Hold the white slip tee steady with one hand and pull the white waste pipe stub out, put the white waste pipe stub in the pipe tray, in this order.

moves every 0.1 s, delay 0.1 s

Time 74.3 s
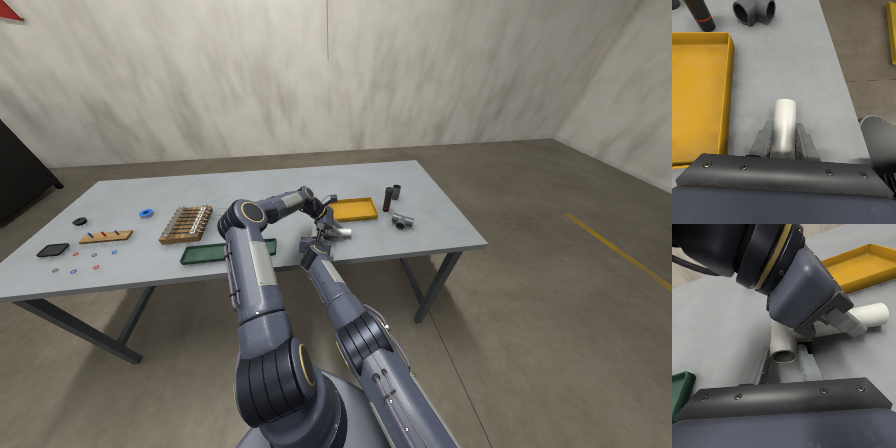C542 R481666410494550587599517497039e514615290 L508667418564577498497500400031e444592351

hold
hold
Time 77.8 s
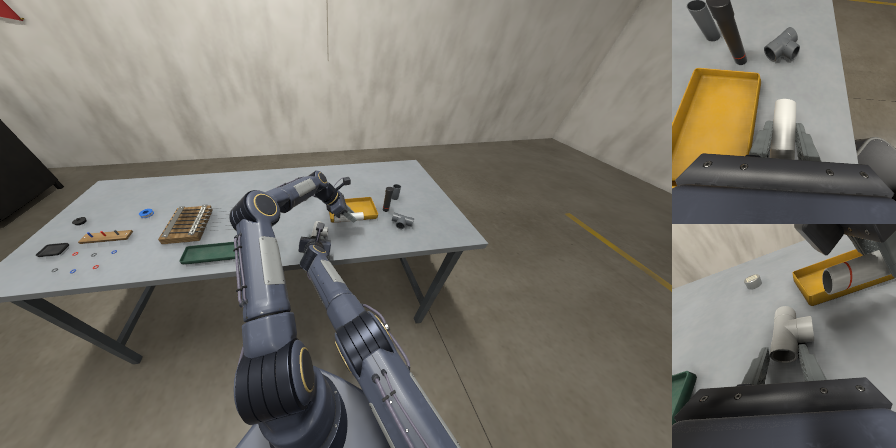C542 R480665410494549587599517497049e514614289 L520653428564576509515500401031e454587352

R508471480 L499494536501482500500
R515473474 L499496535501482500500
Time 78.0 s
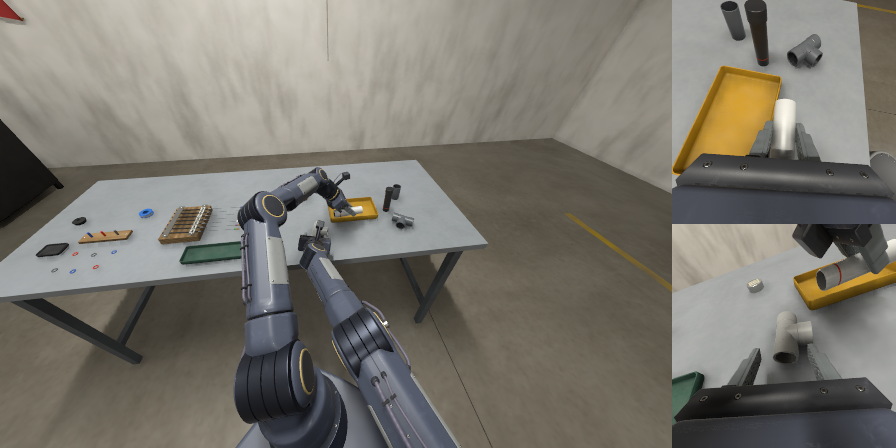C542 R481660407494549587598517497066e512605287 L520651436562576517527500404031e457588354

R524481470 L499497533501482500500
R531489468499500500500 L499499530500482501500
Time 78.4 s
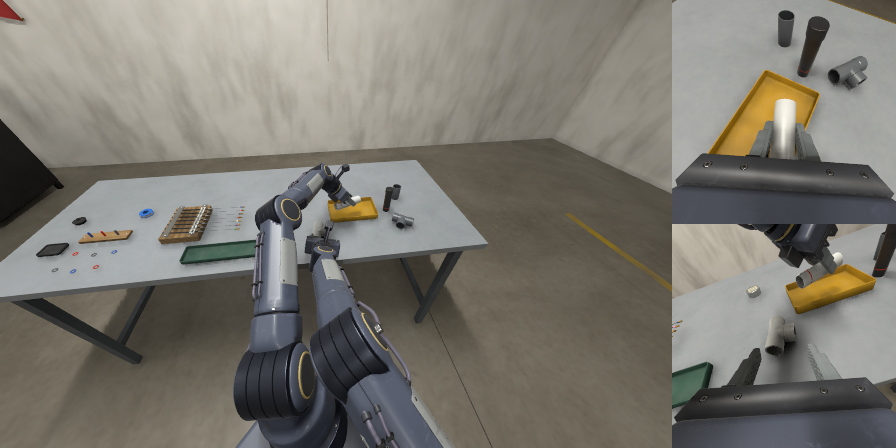C542 R490652396494549587598517497066e504586276 L520651451555577533552499414031e466593357

R528494473 L498514518501486500500
R521495480 L498522515501490500500
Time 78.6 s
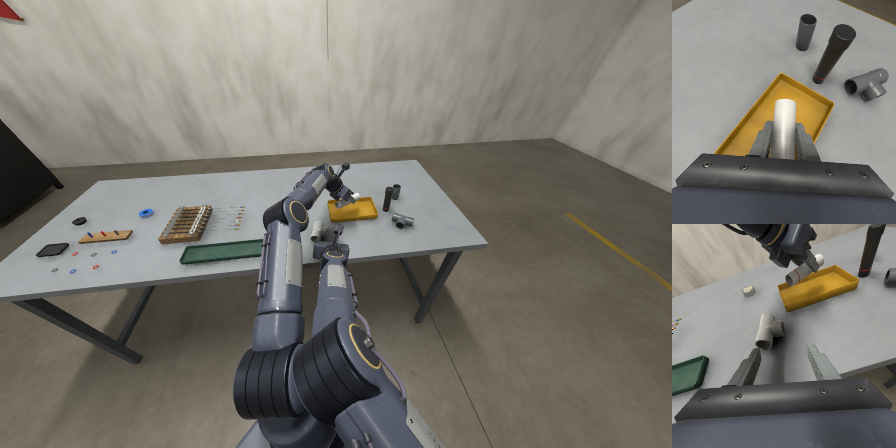C542 R497650389494549587598517497066e500582270 L519652456551577539562500421031e470595358

R513497489 L499527510
L500526504500498500500
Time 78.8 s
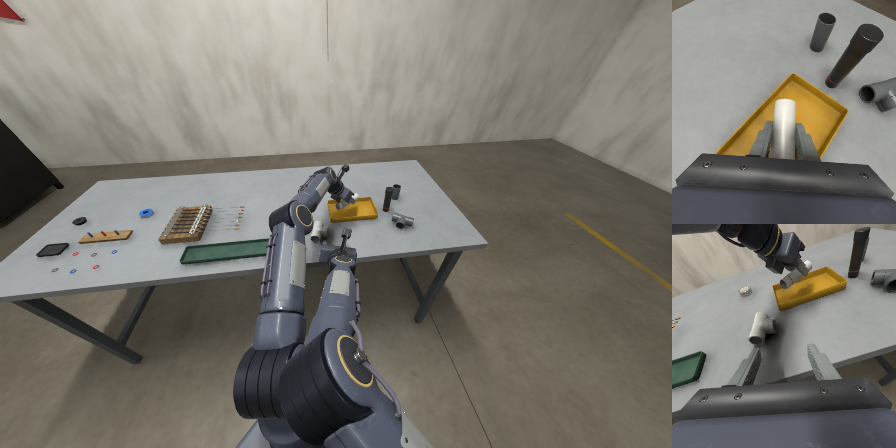C542 R501649385494549587598517497066e498580266 L519657460548576543568500426031e472600359

R500500498 L500521500
L500513498
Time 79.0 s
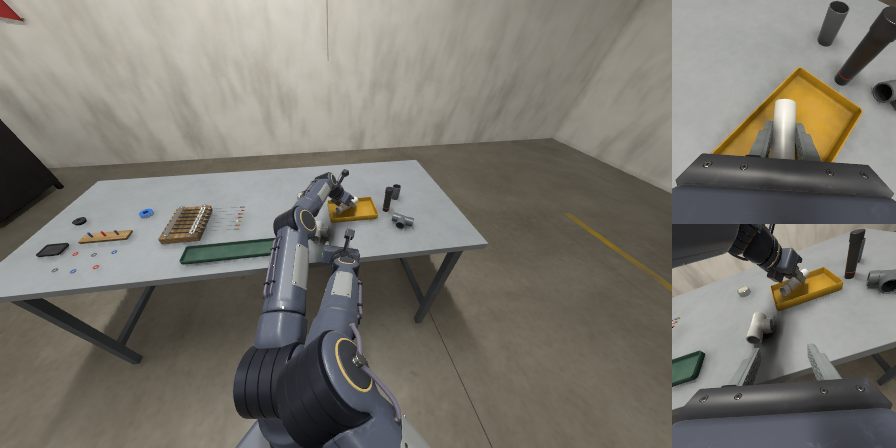C542 R503649384494549587598517497066e497580266 L519663461547576544569500427031e474605360

L500505497
L500501498
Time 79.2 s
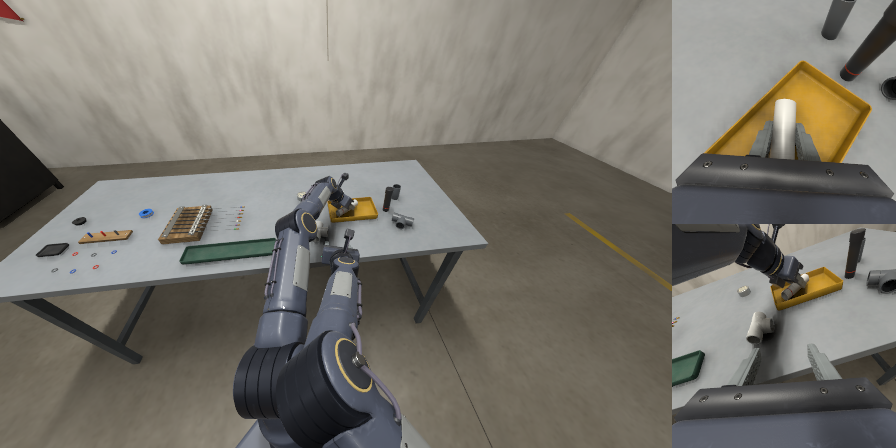C542 R503649384494550587598517497066e497580266 L519666462547576544569500427031e474606360

hold
hold
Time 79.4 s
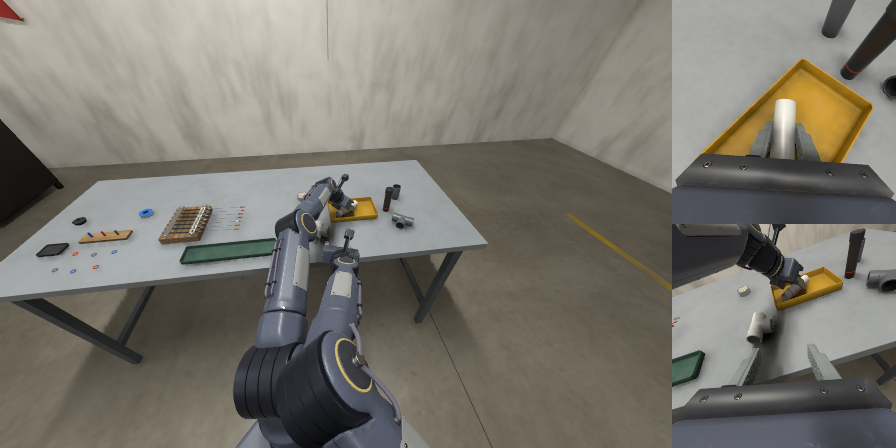C542 R502649384494550587598517497066e497580266 L519667462547577544569500427031e474607360

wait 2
L500498497
R501500499
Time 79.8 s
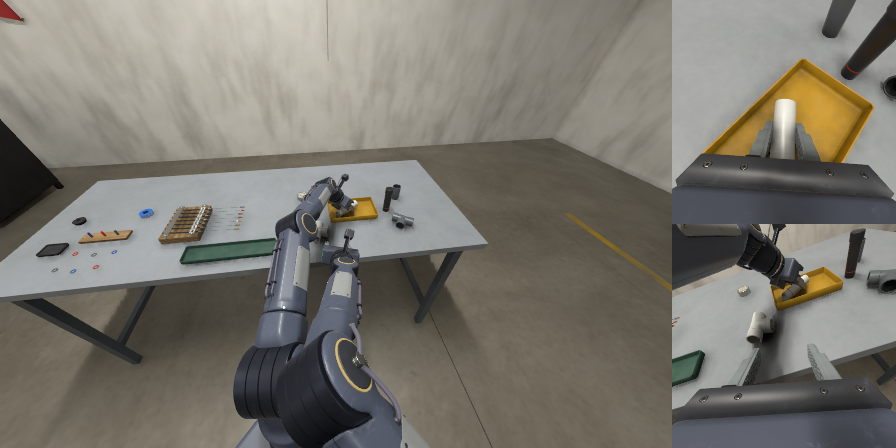C542 R502649384494550587598517497066e497580266 L519667462547577544569500427031e474607360

hold
hold
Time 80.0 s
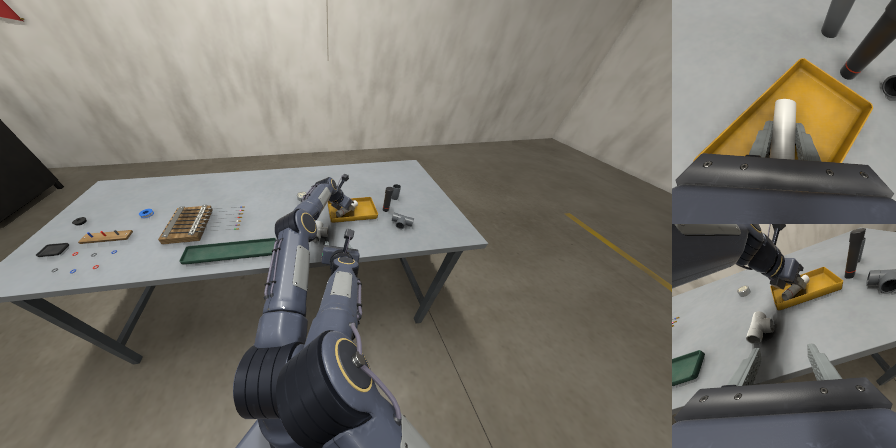C542 R503649384494550587598517497066e497580266 L519667461547577544569500427031e474606360

R500499499 L500499498
hold
L500498498500500500523
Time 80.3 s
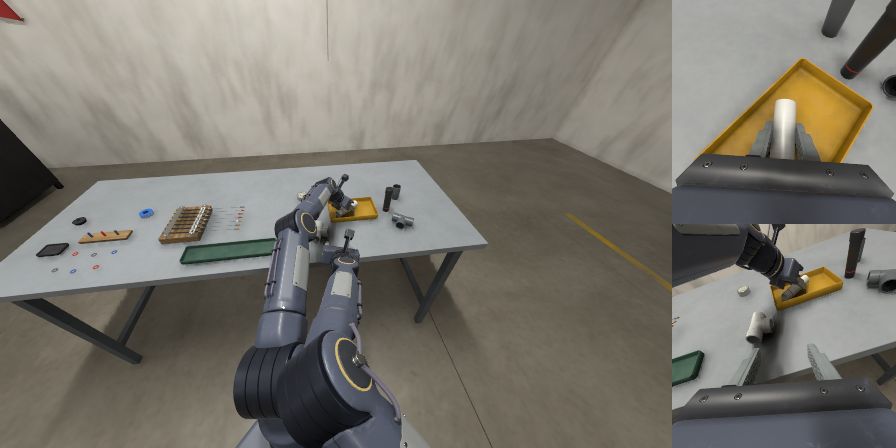C542 R503649384494550587598517497066e497580266 L519667461547576544569500427031e474606360

hold
hold
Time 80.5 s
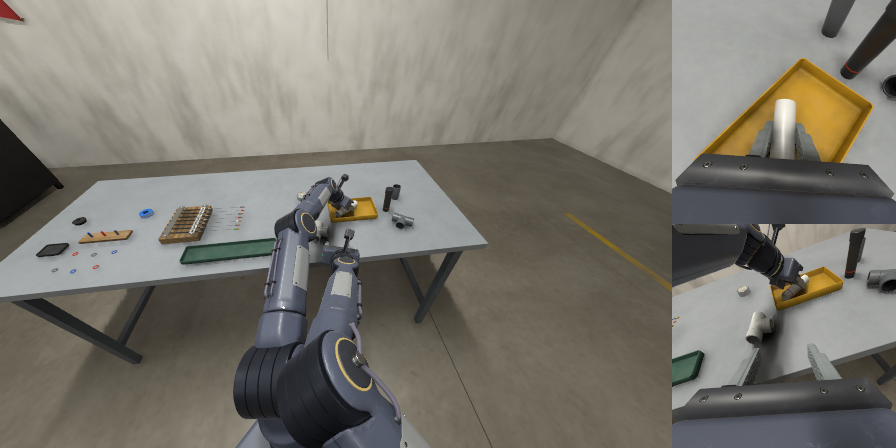C542 R503649384494550587598517497066e498580266 L519667461547577544569499427032e474606360

L500499498
hold
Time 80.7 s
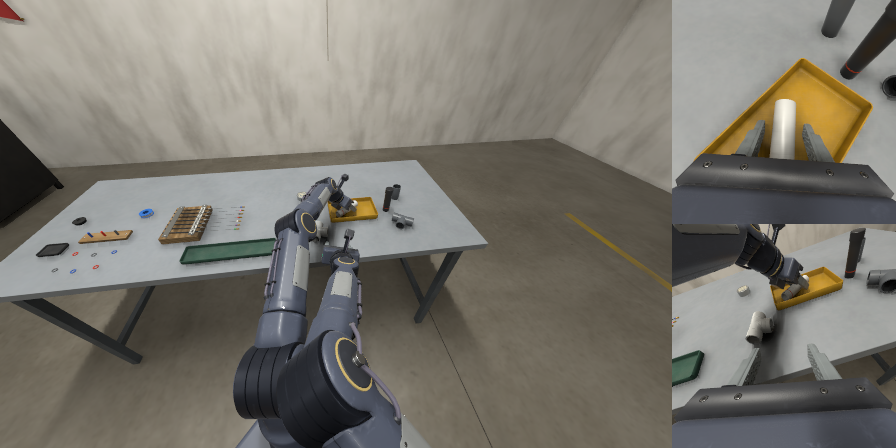C542 R503649384494550587598517497066e498580266 L519667461547577544569499427054e474606360

hold
L498492496
L495480494
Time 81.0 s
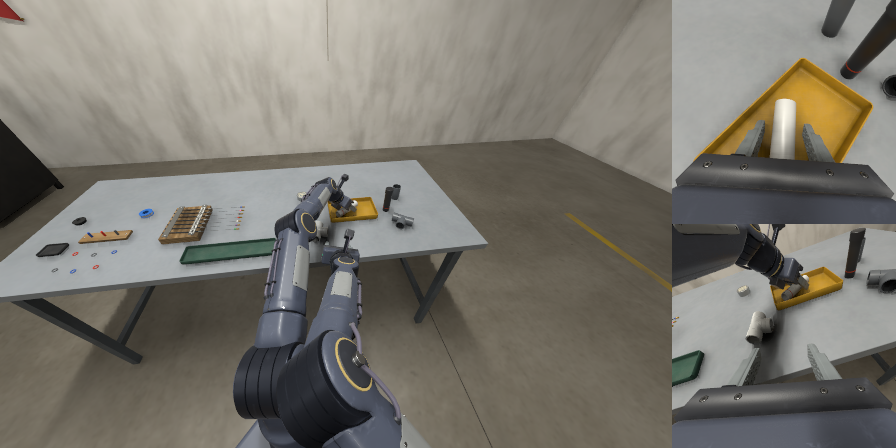C542 R503649384494550587598517497066e498580266 L519667461547577544569500427054e474606360

L492469491
L491463488e484471492
